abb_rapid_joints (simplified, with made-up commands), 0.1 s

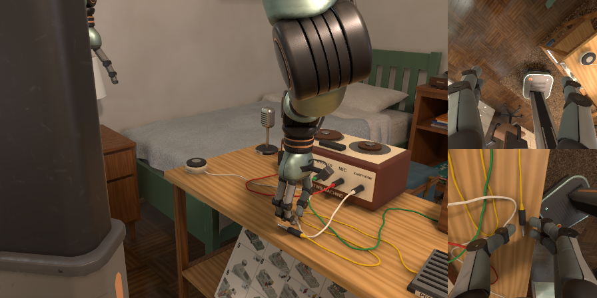R joints -27 21 97 20 -70 -140, 246 -349 53, 0 0 -100, -80 60 0, 21, tips 0 -20 146, 12 19 146, -12 19 147. L joints 33 2 72 2 -106 89, 584 253 276, 0 0 -100, 0 -100 0, 126, tips 0 75 145, 12 -74 147, -12 -74 147. Torso joints 932. Base. Camera -523 -309 476, 93 14 -34, 14 -99 -1
T_ROB_R: MoveAbsJ [-27.2,20.8,97.1,19.7,-69.6,-140.2], v10, fine, tool0;
T_ROB_R: g_MoveTo 21.4;
T_ROB_R: Set_thumb [0.0,-19.8,145.6];
T_ROB_R: Set_index [11.5,18.6,146.5];
T_ROB_R: Set_middle [-11.5,18.9,146.7];
T_ROB_L: MoveAbsJ [33.3,2.1,72.3,1.8,-105.7,89.4], v10, fine, tool0;
T_ROB_L: g_MoveTo 126.1;
T_ROB_L: Set_thumb [0.0,75.1,145.4];
T_ROB_L: Set_index [11.5,-74.1,146.5];
T_ROB_L: Set_middle [-11.5,-74.1,146.5];
Set_torso [931.5];
Set_base [0.0,0.0,0.0];

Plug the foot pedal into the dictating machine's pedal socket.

T_ROB_R: MoveAbsJ [-24.1,17.1,93.2,16.7,-69.1,-141.6], v200, fine, tool0;
T_ROB_R: g_MoveTo 21.3;
T_ROB_R: Set_thumb [0.0,-19.8,145.7];
T_ROB_R: Set_index [11.5,19.3,146.3];
T_ROB_R: Set_middle [-11.5,18.1,146.6];
